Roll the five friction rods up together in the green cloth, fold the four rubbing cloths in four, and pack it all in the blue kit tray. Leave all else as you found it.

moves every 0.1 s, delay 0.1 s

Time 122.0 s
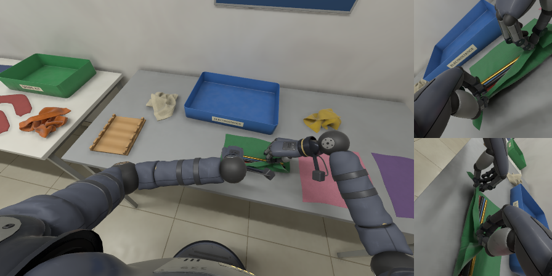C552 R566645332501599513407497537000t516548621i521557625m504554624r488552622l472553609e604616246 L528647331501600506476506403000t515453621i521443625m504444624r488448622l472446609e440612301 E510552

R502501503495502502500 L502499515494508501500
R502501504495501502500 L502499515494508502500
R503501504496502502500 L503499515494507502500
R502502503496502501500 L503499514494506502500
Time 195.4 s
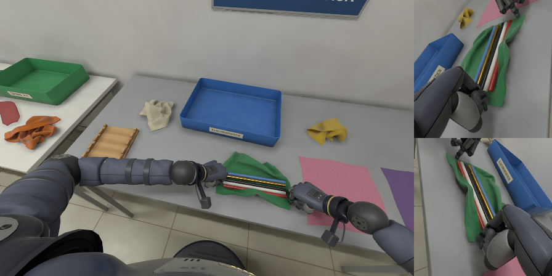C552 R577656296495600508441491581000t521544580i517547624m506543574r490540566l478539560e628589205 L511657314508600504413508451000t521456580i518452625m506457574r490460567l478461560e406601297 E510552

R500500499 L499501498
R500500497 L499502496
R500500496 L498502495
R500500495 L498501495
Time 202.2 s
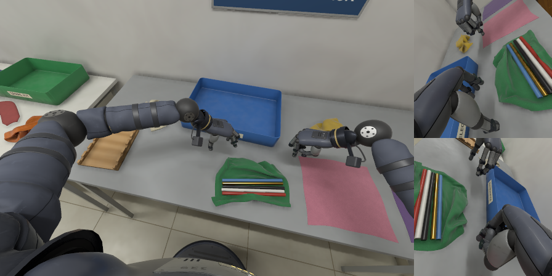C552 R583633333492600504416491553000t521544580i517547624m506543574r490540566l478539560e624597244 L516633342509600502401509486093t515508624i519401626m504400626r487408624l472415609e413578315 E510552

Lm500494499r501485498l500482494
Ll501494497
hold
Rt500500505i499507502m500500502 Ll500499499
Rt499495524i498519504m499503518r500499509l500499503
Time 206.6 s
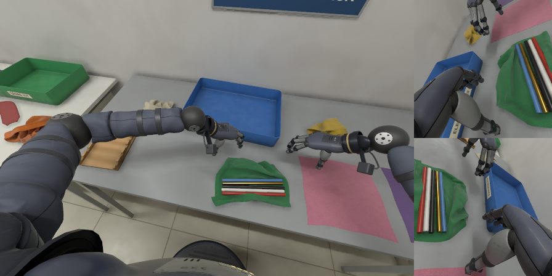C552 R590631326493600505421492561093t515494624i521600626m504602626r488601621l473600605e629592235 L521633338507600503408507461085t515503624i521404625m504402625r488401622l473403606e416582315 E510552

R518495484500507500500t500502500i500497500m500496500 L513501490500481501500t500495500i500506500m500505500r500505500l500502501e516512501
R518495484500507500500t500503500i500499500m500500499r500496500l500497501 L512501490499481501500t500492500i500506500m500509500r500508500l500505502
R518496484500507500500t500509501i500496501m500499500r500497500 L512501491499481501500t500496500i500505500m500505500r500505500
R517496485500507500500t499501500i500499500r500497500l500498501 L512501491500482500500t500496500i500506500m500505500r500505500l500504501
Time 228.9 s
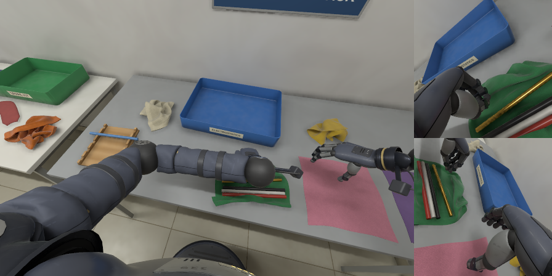C552 R603628316494600506432492573079t515500624i521594625m504594625r488595621l472595607e635579219 L538640321501600502492502400000t515456622i522448625m504449624r488451620l472448609e457602309 E510552

L502501499t501494498i499505498m500499500r500498501l500499500
L504503497500498500500t500501500i499500499m500497501r500496501l500496500
L508505495500497500500t500507501i500494500m500493501r499492501l500495500
L511507495501497500500m500496501r499494500l500495500
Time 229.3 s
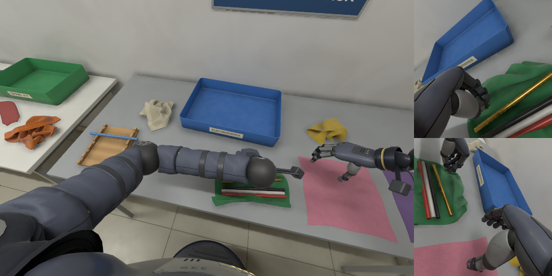C552 R603628316494600506432492573079t515500624i521594625m504594625r488595621l472595607e635579219 L540641320501600502494502400000t515458623i521447625m504447624r488448621l472445609e459602308 E510552

L512509495501496500500t500509501i500492501m500493501r500492500l500494500
L511511495501495500500t500504500i500497500m500497500r500496500
L508512496500495501500t500506501i500495500m500494500r500494500l500493500
L506513497500496501500i500496500
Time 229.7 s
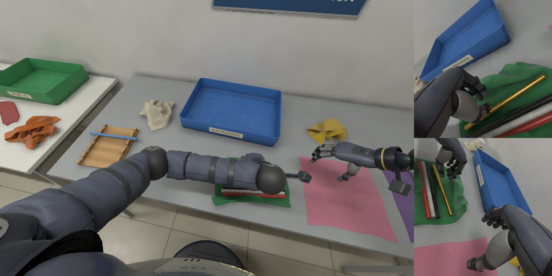C552 R602628316494600506432492573079t515500624i521594625m504594625r488595621l472595607e635579219 L544645318500600503500503400011t515467624i521440625m504440625r487440621l472438609e465605305 E510552

L505514498501498500500
L503516499t500501500
L501516499r500499500
L501515500e500502498
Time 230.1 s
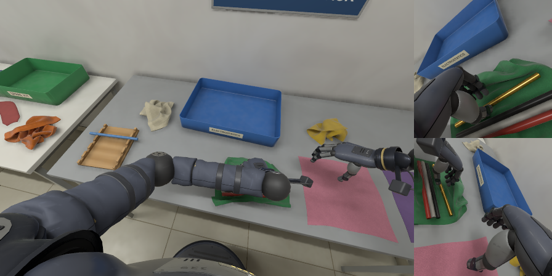C552 R602628316494600506432492573079t515500624i521594625m504594625r488595621l472595607e635579219 L546652318499600504503504400019t515470625i521436625m504437625r487436621l472434609e467607302 E510552

L500512500
L500508500
L499505500
L500502500
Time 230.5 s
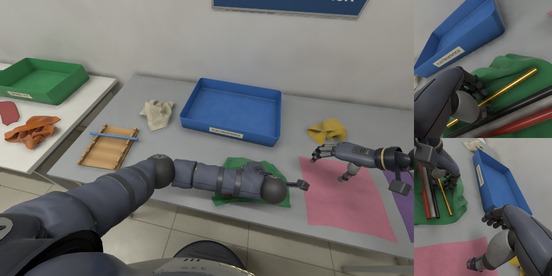C552 R603628316494600506432492573079t515500624i521594625m504594625r488595621l472595607e635579219 L546657318500600504503504400019t515470625i521436625m504437625r487435621l472434609e467608302 E510552

hold
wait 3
L499501500
hold
L500501500
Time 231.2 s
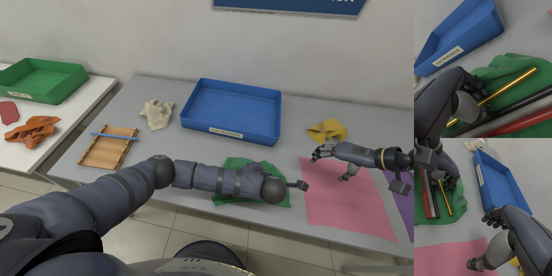C552 R603628316494600506432492573079t515500624i521594625m504594625r488595621l472595607e635579219 L546657318500600504503504400019t515470625i521436625m504437625r487435621l472434609e467608301 E510552

L500501500
Lt500498500i500502500m500502500r500501500l500502500
L500502500t500495500i500505500m500505500r500505500l500506500
Lt500495500i500505500
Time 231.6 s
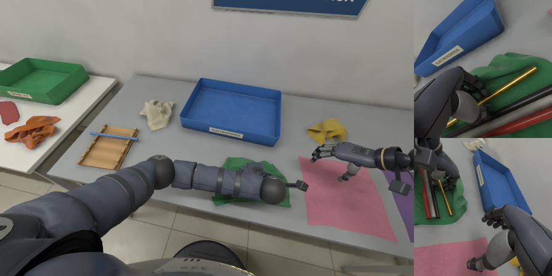C552 R603628316494600506432492573079t515500624i521594625m504594625r488595621l472595607e635579219 L547657318500600504503504400016t515469625i521438626m504439625r487437621l472437609e467608301 E510552

L499502500500499500500t500494500i500506500m500505500r500505500l501506500
Lt500494500i500506500m500505500r500505500l501506500
Lt500497499i500502499m500501499r500506500l500505500
Lt502485495i499508497m500504498r500507500l500505500
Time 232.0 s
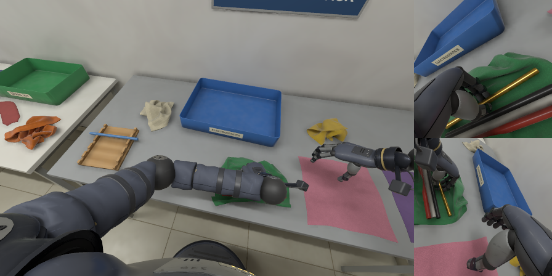C552 R603628316494600506432492573079t515500624i521594625m504594625r488595621l472595607e635579219 L547657318500600503504503400009t514467625i521443626m504442626r487444622l472444610e467608301 E510552

Lt503475491i499513495m500507497r501503499l500504500
Lt503470488i499516494m500509497r501504498
L500501501t503471488r501504498
Lr500503499
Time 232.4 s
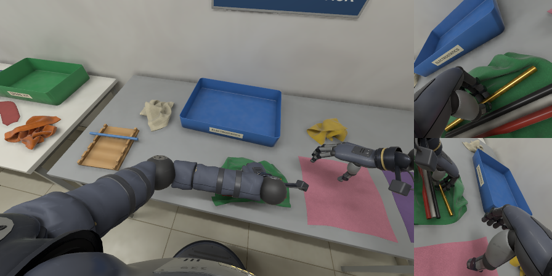C552 R603628316494600506432492573079t515500624i521594625m504594625r488595621l472595607e635579219 L547657318500600504503504400007t515465625i521443626m504444625r488446621l472448610e467608301 E510552

hold
L499502500
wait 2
L499501501
L499499501
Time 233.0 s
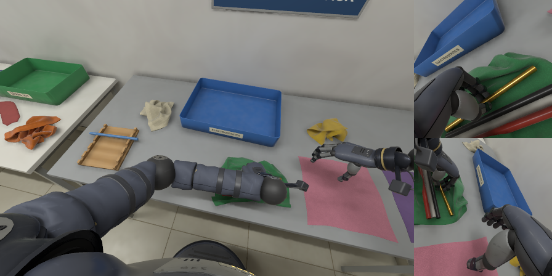C552 R603628316494600506432492573079t515500624i521594625m504594625r488595621l472595607e635579219 L547657318500600504503504400006t515465625i521443626m504444626r487446622l472448610e467608301 E510552

L500498500
L500496500
L500495500
L500495500
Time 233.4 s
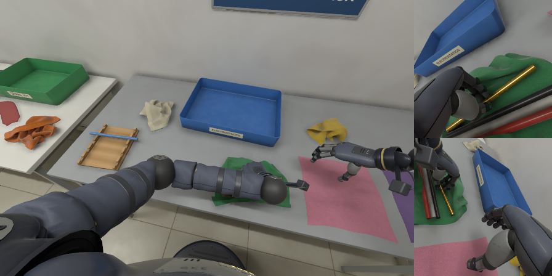C552 R603628316494600506432492573079t515500624i521594625m504594625r488595621l472595607e635579219 L546656318500600504504504400006t515464625i521443626m504444626r487447621l472448610e467608301 E510552

L500495500
L500495500
L500496500
hold
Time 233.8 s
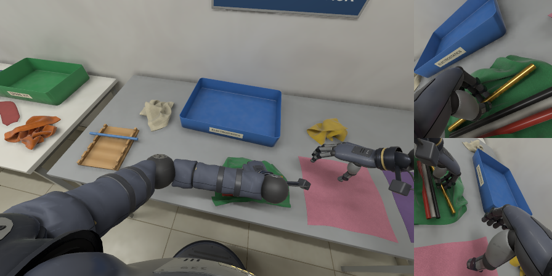C552 R603628316494600506432492573079t515500624i521594625m504594625r488595621l472595607e635579219 L546654318500600504504504400006t515464625i522443626m504444626r487447621l472448610e467607302 E510552

hold
L500499500
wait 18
L492495502500501500500
L484490504500502500500
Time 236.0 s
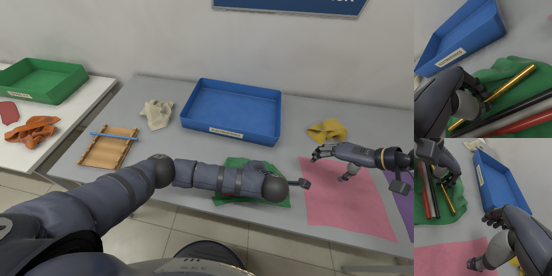C552 R603628316494600506432492573079t515500624i521594625m504594625r488595621l472595607e635579219 L546654318500600504503504400006t515464625i522443626m504444626r487447621l472448610e466607302 E510552

L476491507499503500500
L470495509499503500500e468496511
L467498510500502500500e465496510
L467499509500502500500e465496507
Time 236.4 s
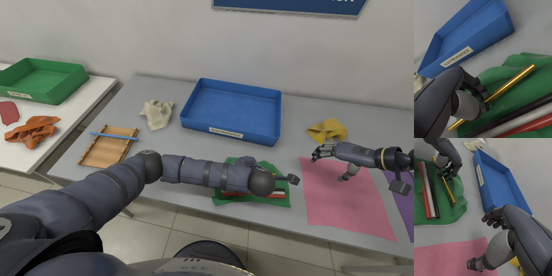C552 R603628316494600506432492573079t515500624i521594625m504594625r488595621l472595607e635579219 L535651321500600503500503400006t515464625i522443626m504444626r487447621l472448610e453606306 E510552

L467499509e465496504
L467499509500502500500e464495503
L467500509499502500500e464494502
L467500509499502500500e465493501
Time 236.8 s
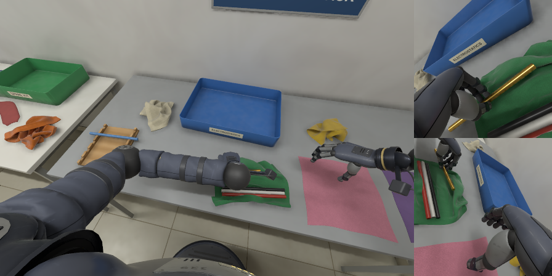C552 R603628316494600506432492573079t515500624i521594625m504594625r488595621l472595607e635579219 L521651325500600503497503400006t515464625i522443626m504444626r487447621l472448610e437604308 E510552

L468499509500502500500e465492499
L468499509500502500500e465491498
L467499509500502500500e465489497
L467499509
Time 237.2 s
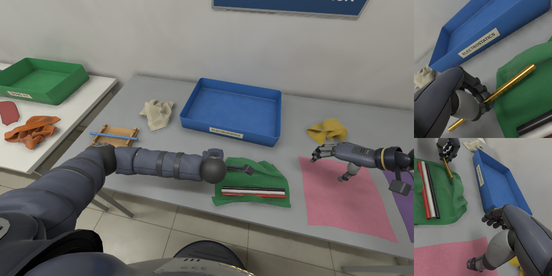C552 R603628316494600506432492573079t515500624i521594625m504594625r488595621l472595607e635579219 L507650329501600502494502400006t515464624i522443626m504444626r487447621l472448610e422599307 E510552

L467499509499502500500
L467500509
L467500509500502501500
L468499509500502500500e469483491
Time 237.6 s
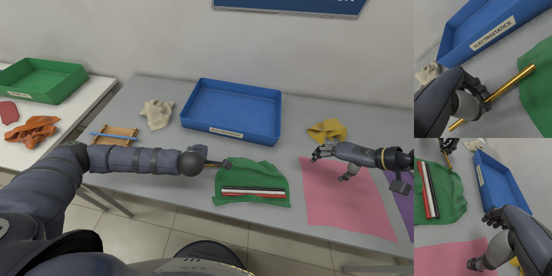C552 R603628316494600506432492573079t515500624i521594625m504594625r488595621l472595607e635579219 L492650333500600502491502400006t515464624i522443626m504444626r487447621l472448610e407594303 E510552

L468498509500502500500e469481490
L467498509500502500500e470481488
L467497509499502500500
L468496510
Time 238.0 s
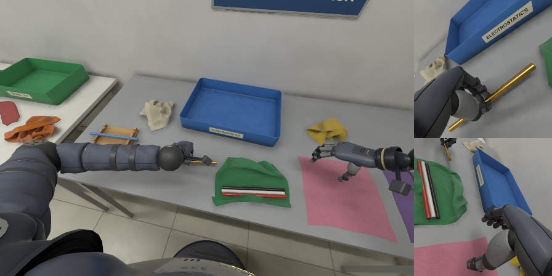C552 R603628316494600506432492573079t515500624i521594625m504594625r488595621l472595607e635579219 L478650337500600501488501401006t515464624i522443626m504444626r487447621l472448610e394586298 E510552

L468495510500502500500
L468495510500502500500
L467495510500502500500
L467495510
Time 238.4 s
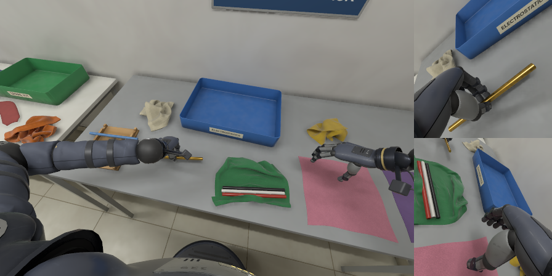C552 R603628316494600506432492573079t515500624i521594625m504594625r488595621l472595607e635579219 L464648341500600501485501401006t515464624i522443626m504444626r487447621l472448610e384579291 E510552

L468496510499501500500
L468497509499502500500
L467498509
L467499509500501501500
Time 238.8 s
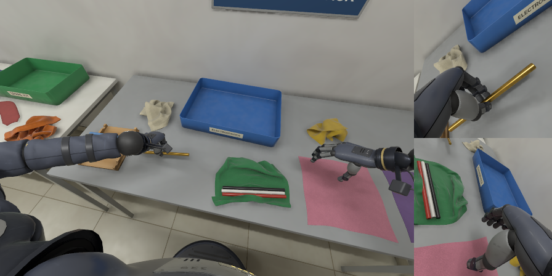C552 R603628316494600506432492573079t515500624i521594625m504594625r488595621l472595607e635579219 L450646345500600500482500402006t515464624i522443626m504444626r487447621l472448610e376572283 E510552

L467500509500501500500
L468500509500501500500
L468500508
L468499508500501500500
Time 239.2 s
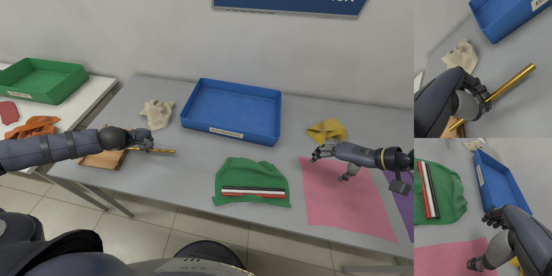C552 R603628316494600506432492573079t515500624i521594625m504594625r488595621l472595607e635579219 L435646349500600500481500402006t515464624i522443626m504444626r487447621l472448610e372566277 E510552

L467499508
L466500509
L467500509500501500500
L468500508
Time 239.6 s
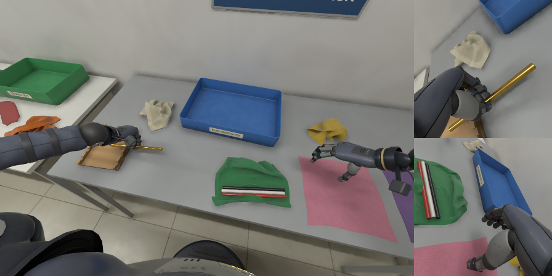C552 R603628316494600506432492573079t515500624i521594625m504594625r488595621l472595607e635579219 L421646352500600500480500402006t515464624i522443626m504444626r487447621l472448610e370562272 E510552

L467499508
L467499508501501500500
L467499508
L467500508500501500500
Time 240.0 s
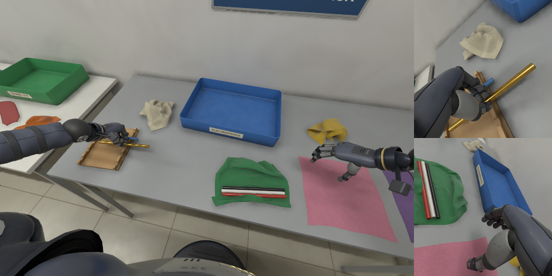C552 R603628316494600506432492573079t515500624i521594625m504594625r488595621l472595607e635579219 L406646356500600500479500402006t515464624i522443626m504444626r487447621l472448610e368560269 E510552

L467499509
L469499508500501501500
L476499506
L484499503
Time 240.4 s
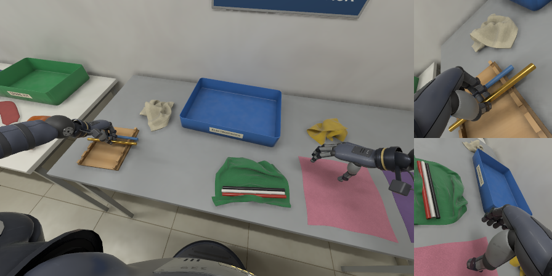C552 R603628316494600506432492573079t515500624i521594625m504594625r488595621l472595607e635579219 L393646359500600500477500403006t515464624i522443626m504444626r487447621l472448610e368559269 E510552

L492500501
hold
hold
L501499500
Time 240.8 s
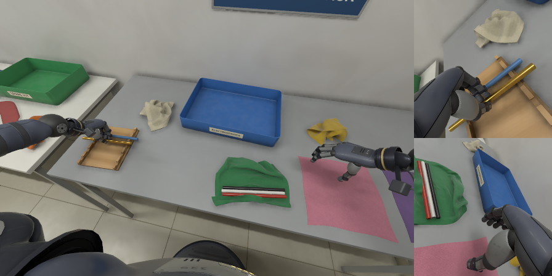C552 R603628316494600506432492573079t515500624i521594625m504594625r488595621l472595607e635579219 L390646360500600500477500403006t515464624i522443626m504444626r487447621l472448610e368559269 E510552

hold
hold
L500502500
L500504500
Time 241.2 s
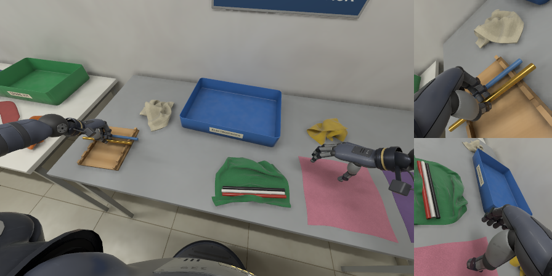C552 R603628316494600506432492573079t515500624i521594625m504594625r488595621l472595607e635579219 L390647360500600500477500403006t515464624i522443626m504444626r487447621l472448610e368559269 E510552

L500506499500501499500
L500507499
L500507500
L500507500e501500504
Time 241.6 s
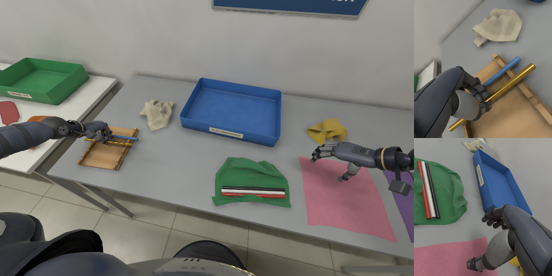C552 R603628316494600506432492573079t515500624i521594625m504594625r488595621l472595607e635579219 L390650360500600500477500403006t515464624i522443626m504444626r487447621l472448610e369561270 E510552

L500506500e501498503
L500503500
hold
hold
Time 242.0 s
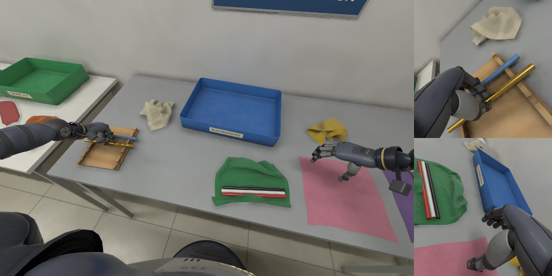C552 R603628316494600506432492573079t515500624i521594625m504594625r488595621l472595607e635579219 L390651360500600500477500403006t516464624i522443626m504444626r487448621l472448610e369560271 E510552

hold
L500500500t501486495i499509497m500504498
Lt500501500i500501500m500501500r500500501
Lt500501500i500499500m500498500r500498500l500498500
Lt500503500i500497500m500497500r500497500l500497500
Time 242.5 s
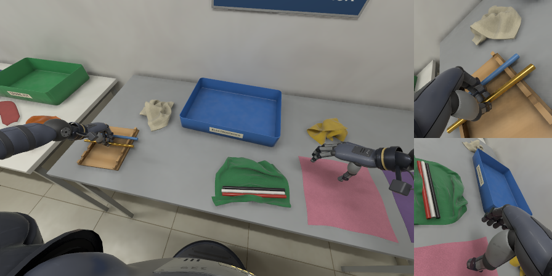C552 R603628316494600506432492573079t515500624i521594625m504594625r488595621l472595607e635579219 L390651360500600500477500403006t516465624i521442626m503444626r487448621l472448610e369560271 E510552

Lt500504500i500495500m500495500r500495500l500495500
Lt500506500i500493500m500493500r500491500l500492500
Lr500491500l500489500
Lt500502500i500498499l500491500
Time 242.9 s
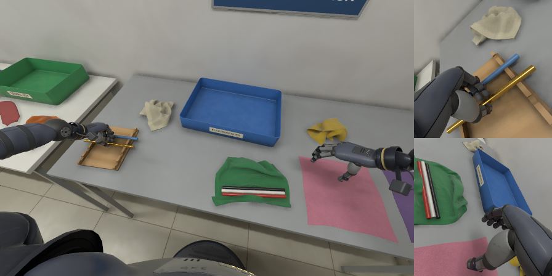C552 R603628316494600506432492573079t515500624i521594625m504594625r488595621l472595607e635579219 L390651360500600500477500403018t516470625i521436626m503437626r487440621l472441609e369560271 E510552

hold
Lm501500500
hold
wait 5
L500488500
